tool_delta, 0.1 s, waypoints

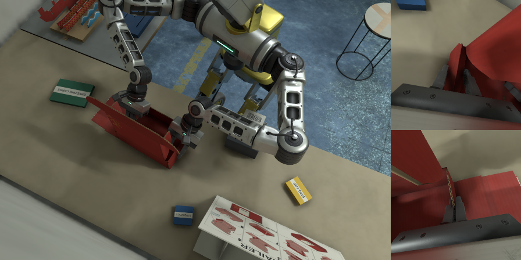R -265 971 487, -32 79 -52, -85 0 53, 3. L -84 947 373, -44 81 -38, -83 -21 52, 37. Base. Camera 990, -1 90 43, 100 1 0

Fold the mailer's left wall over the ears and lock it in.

R490501512499500500498 L495498506514508509493 B500500500
